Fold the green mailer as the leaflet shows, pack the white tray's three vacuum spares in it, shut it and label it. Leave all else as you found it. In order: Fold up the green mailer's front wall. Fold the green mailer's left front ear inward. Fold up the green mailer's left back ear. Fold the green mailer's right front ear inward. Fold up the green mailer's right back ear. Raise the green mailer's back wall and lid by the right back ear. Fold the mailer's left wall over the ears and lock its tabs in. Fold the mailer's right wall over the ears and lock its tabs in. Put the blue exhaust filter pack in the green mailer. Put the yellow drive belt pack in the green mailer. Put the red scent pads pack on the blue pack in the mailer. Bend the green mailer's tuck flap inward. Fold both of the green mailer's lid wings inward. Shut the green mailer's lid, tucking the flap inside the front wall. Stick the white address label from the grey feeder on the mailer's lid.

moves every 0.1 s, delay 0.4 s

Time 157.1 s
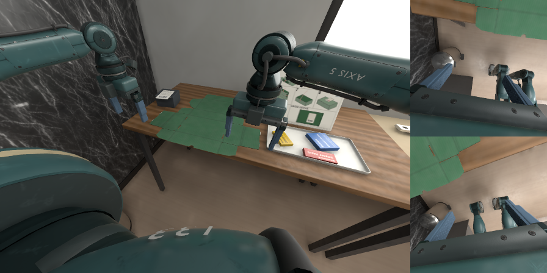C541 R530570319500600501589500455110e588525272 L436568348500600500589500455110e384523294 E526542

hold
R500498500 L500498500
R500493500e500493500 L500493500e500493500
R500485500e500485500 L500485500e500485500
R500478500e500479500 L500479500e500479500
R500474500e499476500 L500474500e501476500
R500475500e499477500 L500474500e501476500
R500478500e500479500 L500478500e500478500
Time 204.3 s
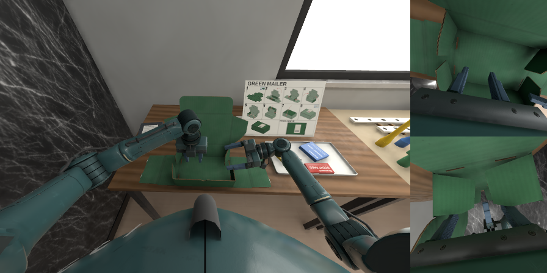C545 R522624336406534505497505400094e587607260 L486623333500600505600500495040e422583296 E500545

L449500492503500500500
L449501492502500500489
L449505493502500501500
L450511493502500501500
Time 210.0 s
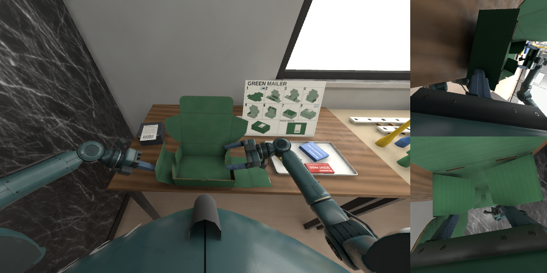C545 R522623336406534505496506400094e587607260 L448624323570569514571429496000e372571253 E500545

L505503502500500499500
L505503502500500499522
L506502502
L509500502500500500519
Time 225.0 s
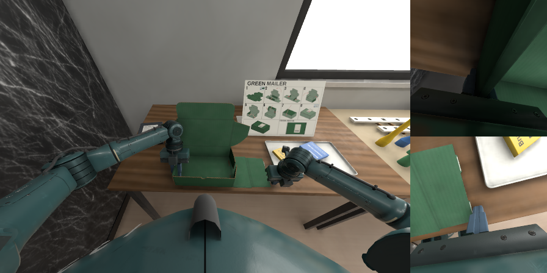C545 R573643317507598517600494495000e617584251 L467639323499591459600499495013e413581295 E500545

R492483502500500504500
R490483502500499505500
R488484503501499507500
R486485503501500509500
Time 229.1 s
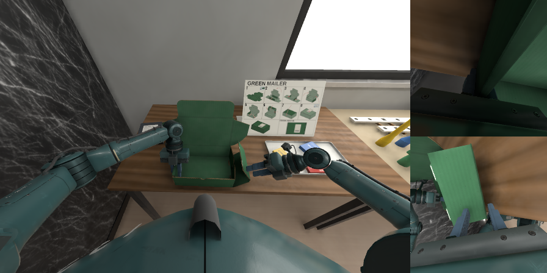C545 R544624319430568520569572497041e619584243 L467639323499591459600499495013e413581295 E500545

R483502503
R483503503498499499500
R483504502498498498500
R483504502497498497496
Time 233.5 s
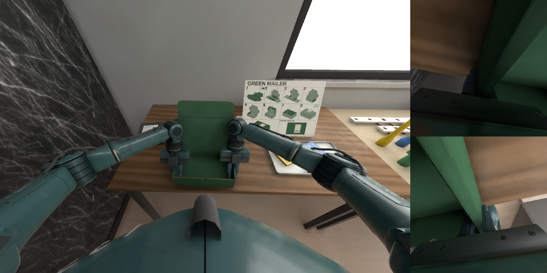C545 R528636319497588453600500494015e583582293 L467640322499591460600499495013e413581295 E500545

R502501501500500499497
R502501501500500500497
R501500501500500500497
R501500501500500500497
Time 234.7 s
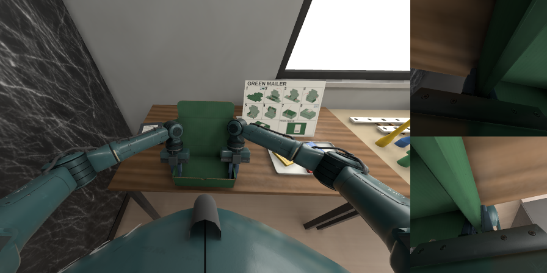C545 R528636319497588453600501495011e584581293 L467640322499591460600499495013e413581295 E500545

hold
hold
hold
hold
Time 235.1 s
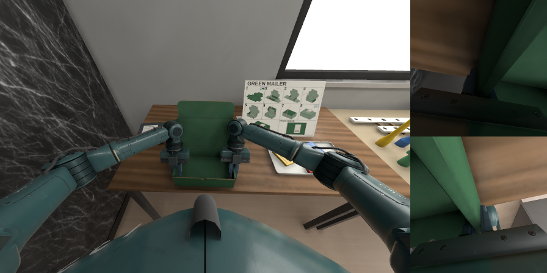C545 R528636319497588453600500495009e584581293 L467640322499591460600499495013e413581295 E500545

hold
R500504500
R499508500
R499511500
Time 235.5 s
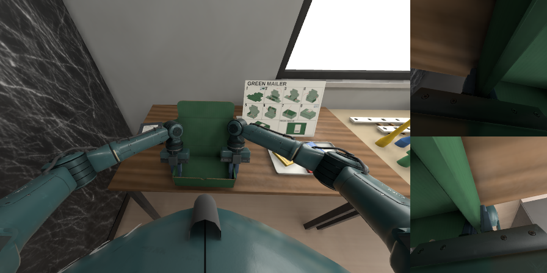C545 R528636319497588453600500495009e584581293 L467640322499591460600499495013e413581295 E500545

R499514500
R499518499
R499520499
R499521497
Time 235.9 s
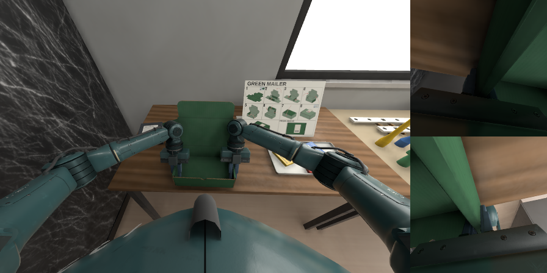C545 R528636319497588453600500495009e583581294 L467640323499591460600499495013e413581295 E500545

R500522496
R500524495
R500526494
hold
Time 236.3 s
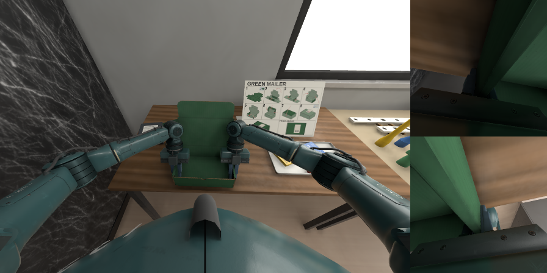C545 R528638320498588453600500495009e583581294 L467640323499591459600499495013e414581295 E500545

R500523493495501500503
hold
hold
hold
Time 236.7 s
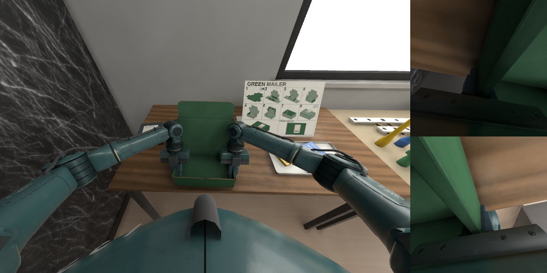C544 R528640320497590457600500495010e584582293 L467640323499591459600499495013e414581296 E500545

hold
hold
R501507491490500500514 L497506495492500501514
R501495492491500500523 L497496496493500501523
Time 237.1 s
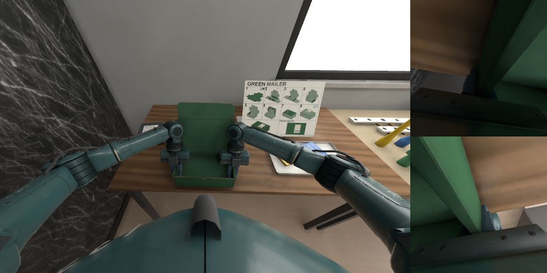C544 R528640321497592461600501494013e585582292 L467640323499591459600499495013e414581296 E500545

R501477492497500499500 L498481497499500501500
R500458494507500499513 L499463497506500500515e484483502
R500442495517500499500e526469503 L500447496515500499500e472468502
R504442495521500499514e530463502 L498443496520502498500e468466498
R522464503517498500500e532472492 L494454502518508494500e472474494
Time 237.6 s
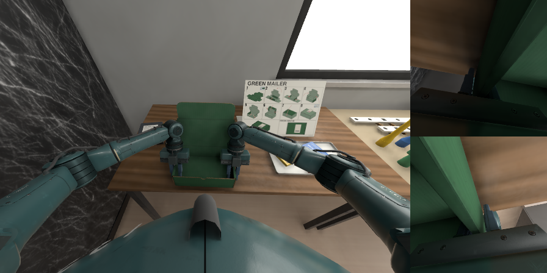C545 R528639319497591458600501494027e585582291 L467639321498590457600500495025e413580294 E500545

R541491513510496501520e535485481 L489469512514515491500
R552505519506495501500 L486479519510520490500
R554507520505495501520 L485481522509522490503
R553506520505495501500 L485482522508522490500
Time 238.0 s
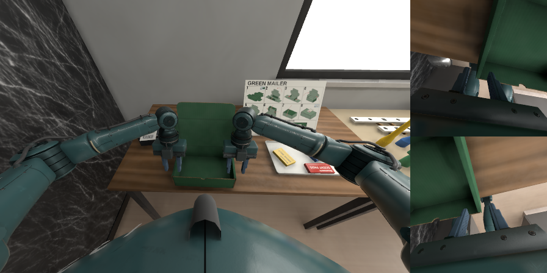C545 R529617316499598478600500494049e595571292 L466619320498597476600500493040e403570295 E500545

R553506520506494501520 L485482523509522489500
R553506520506494501500 L486481524509522489500
R554506519506495500517 L487480523509523490500
R554507520506495500500 L489480523509523490500
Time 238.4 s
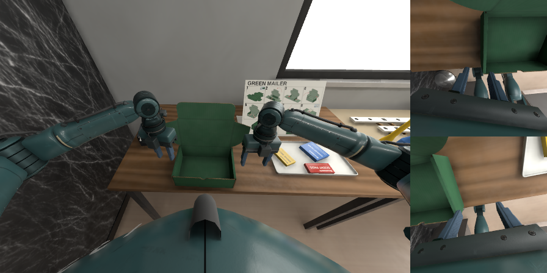C545 R549616323498600490600502501078e609566282 L461607327508599493594490466043e394564291 E500545

R555507521507494501500 L490482522509522490503
R558506522507494501500 L491483521509522490500
R562507522507494501500e509491488 L493485521509522489500
R563507523507494501500 L495487520509522489500
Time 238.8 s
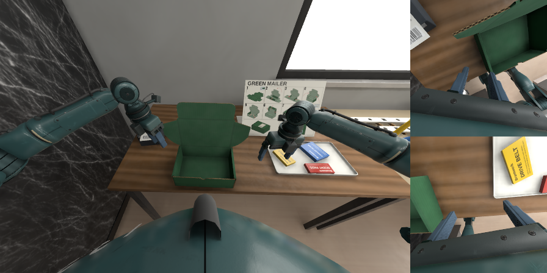C545 R572618331498600498600503509107e618562272 L455599336523597500575482436043e388561287 E500545

R563506524508493500500 L496490518509522490500
R563507524508493500500 L498492516509522490500
R562507523507494501500 L499494514509522490500
R556506521507494501500 L500497513509522490500
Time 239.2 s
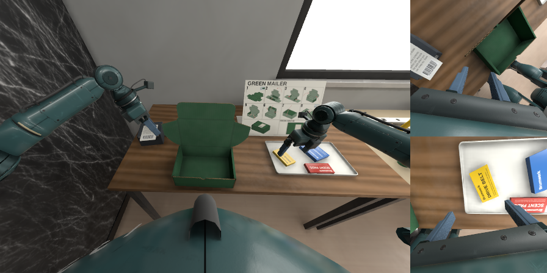C545 R597621340496600507598503518109e623559265 L451591346539592502547483414046e387559286 E500545

R547505519506495500500 L500498511509521490500
R527504512 L500499507505513494500
R508502505501499500500 L500500503502505498500
hold
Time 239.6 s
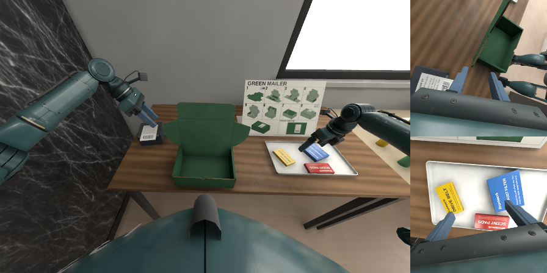C545 R624623349493598517596502528109e623559265 L450587353553585499514490402046e390560288 E500545

R499500500
hold
hold
R499500499 L499500499
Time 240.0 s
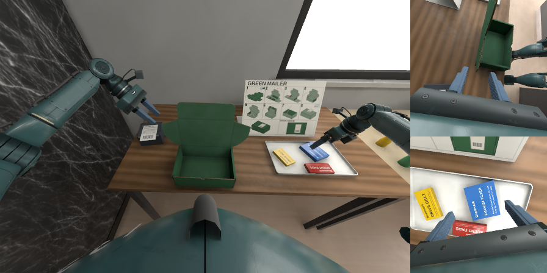C545 R637625354492597522595501533109e619561271 L450586356560580494493497400046e393561291 E500545

hold
R499500499
hold
hold
R505519502501499500500
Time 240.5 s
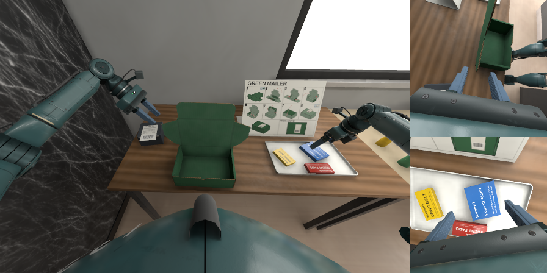C545 R637624354492597522595501533109e620561271 L450586356560580494493497400046e393561291 E500545

R509536504
R507536503501499500500
R503525501
R501518500
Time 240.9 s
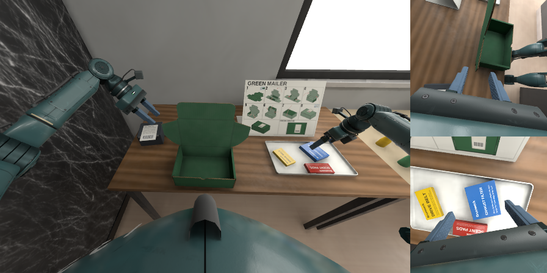C545 R637624354492597522595501533109e620561270 L450586356560580494493497400046e393561291 E500545

R500516500
R500510501
hold
R500500500
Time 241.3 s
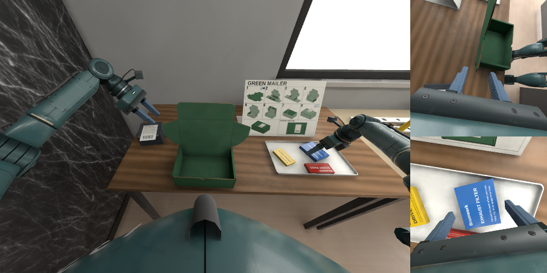C545 R640637354491597523594500534109e615566275 L450586356560580494493497400046e393561291 E500545

R500500500500500500495
hold
R499500500500500500495
R499500500500500500495
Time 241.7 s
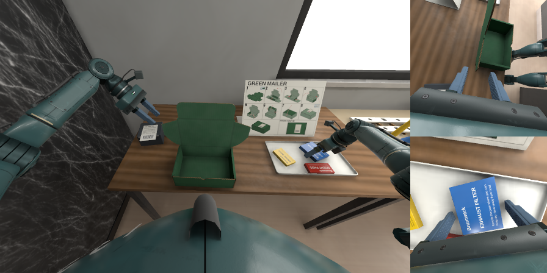C545 R640642355492597523594500534109e613568277 L450586356560580494493497400046e393561291 E500545

hold
R501500500500500500495
hold
R499500500500500500495
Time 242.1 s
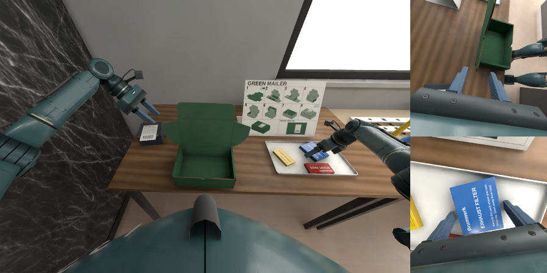C545 R640642355491597523594500534100e613568277 L450586356560580494493497400046e393561291 E500545

R499500500
R500500500500500500495
hold
R500500500500500500495
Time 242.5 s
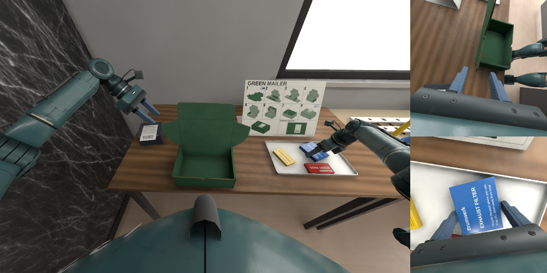C545 R640642355492597523594500534090e613568277 L450586356560580494493497400046e393561291 E500545

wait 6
R501500500
hold
hold
hold
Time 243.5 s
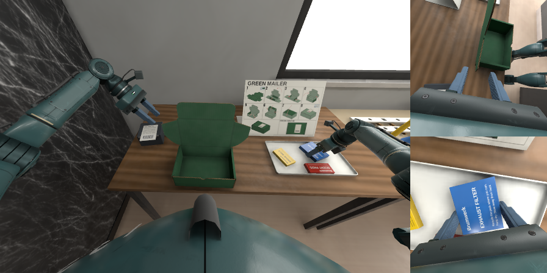C545 R640642355492597523594500534084e613568277 L450586356560580494493497400046e393561291 E500545

R486492499500502500500
R472485497500504500500e521490477
R459483492500505500500
R446486489500505501500
R437489486499505501500
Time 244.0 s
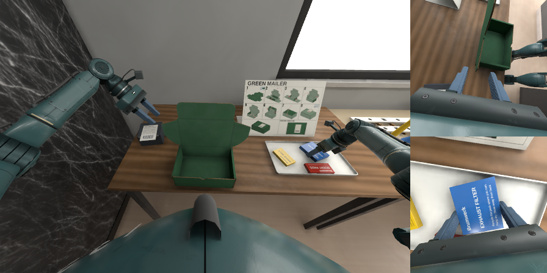C545 R640642355492597523594500534084e613568277 L450586356560580494493497400046e393561291 E500545

R434490484499505500500
R434488482499504500500
R435486480500504501500
R437484477500505501500
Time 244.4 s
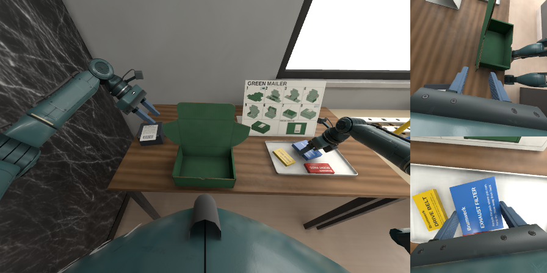C545 R623636352494597524596499528084e621564266 L450586356560580494493497400046e393561291 E500545

R438481475499506500500e498498506
R439478475499506500500
R439476476500506500500
R438478479500506501500
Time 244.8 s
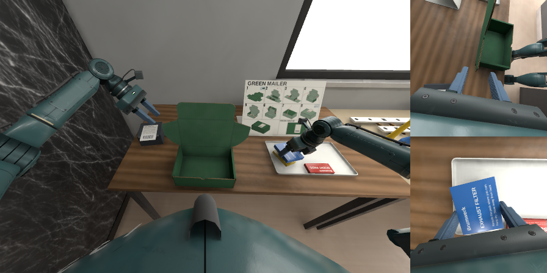C545 R595631345495597524598499521084e623563263 L450586356560580494493497400046e393561291 E500545

R437480483499506501500
R435484488499506500500
R433489493500505500500e457513543
R433494497500504500500
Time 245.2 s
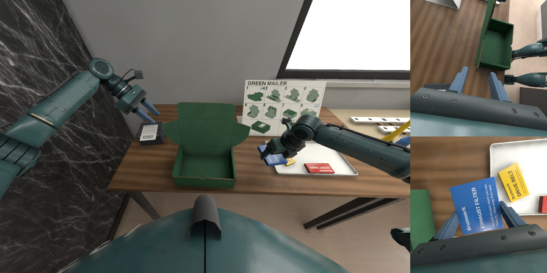C545 R569622335498597525599499512084e621564267 L450586356560580494493497400046e393561291 E500545

R436497500500504500500
R440500502500504501500
R446502503500503501500
R451503503500502500500
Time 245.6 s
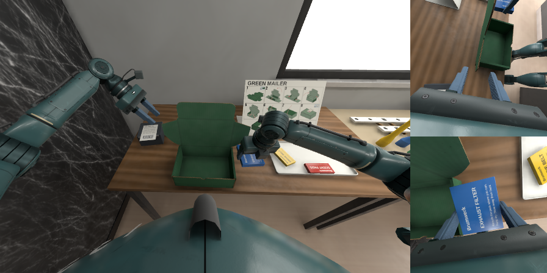C545 R541615330499597524600500504084e608569282 L450586356560580494493497400046e393561291 E500545

R455503503501502500500
R460503503e463499511
R464503503500501501500
R466502504500502501500
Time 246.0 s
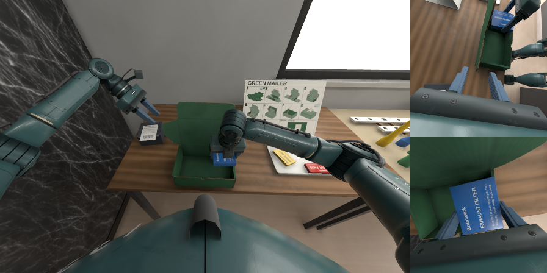C545 R515614331501597524600500498084e586574295 L450586356560580494493497400046e393561291 E500545

R468503503
R477502502
hold
R498499500
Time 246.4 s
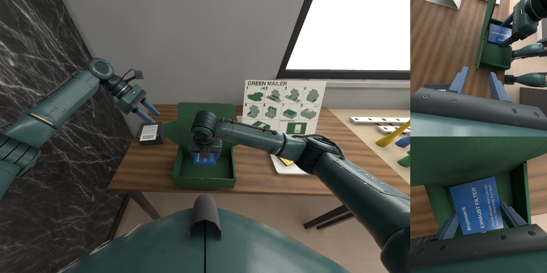C545 R497616332501597525600500495084e569575301 L450586356560580494493497400046e393561291 E500545

hold
R500500500
hold
hold
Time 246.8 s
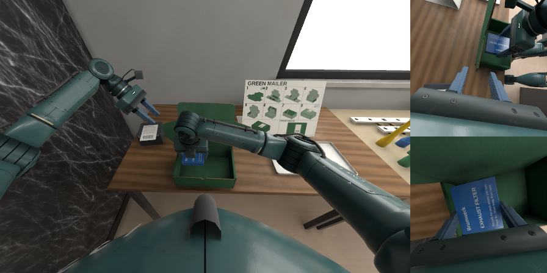C545 R488617333501597525600500494084e559575302 L450586356560580494493497400046e393561291 E500545

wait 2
R500518500500501500500
R500536500
R500544500
R500540500
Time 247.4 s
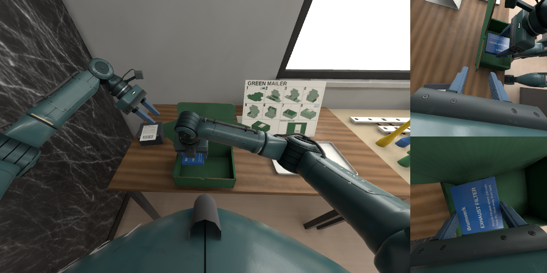C545 R488617333501597525600500494084e559575302 L450586356560580494493497400046e393561291 E500545

R500531499e499509495
R500521500
R500515500
R500514500500500500517
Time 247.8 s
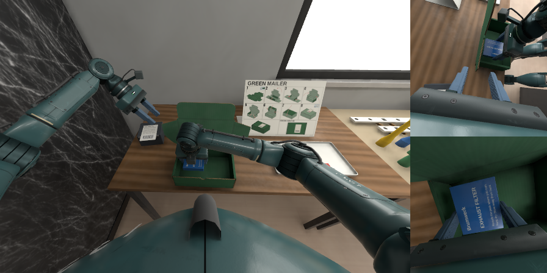C545 R488629333502597524600500493084e559580299 L450586356560580494493497400046e393561291 E500545

R500509500
hold
hold
hold
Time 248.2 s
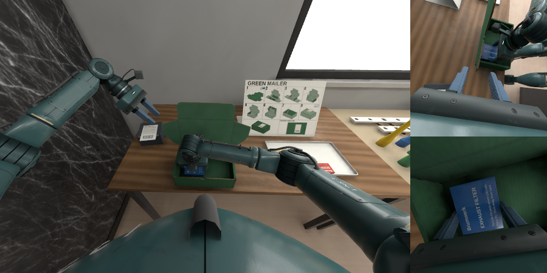C545 R488640333502597525600500493084e559583297 L450586356560580494493497400046e393561291 E500545

hold
hold
hold
hold
hold
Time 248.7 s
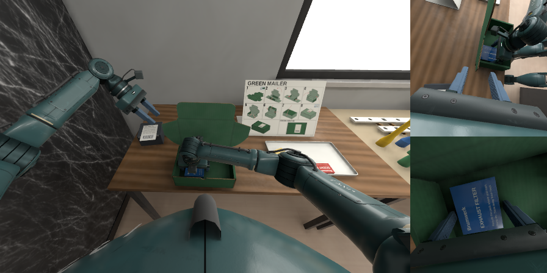C545 R488642333502597525600500493101e558584297 L450586356560580494493497400046e393561291 E500545

R499499500
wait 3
R502477500
R504454499
R506445500
R511451501500500500496e511479511
R530467504500498500500
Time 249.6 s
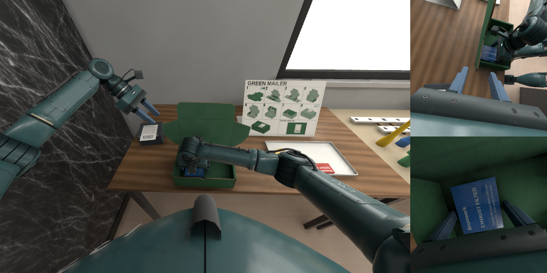C545 R488642333502597525600500493101e558584297 L450586356560580494493497400046e393561291 E500545

R550484507499496499495
R563493509499495499500
R565495509500494500495
R566496509500494500500e558488479
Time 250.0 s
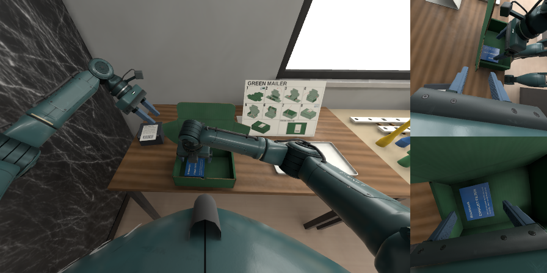C545 R490621333501597525600501493098e562577301 L450586356560580494493497400046e393561291 E500545

R566497510500493500495
R566499511500492500500
R565503511499491499497
R564506512500490499500
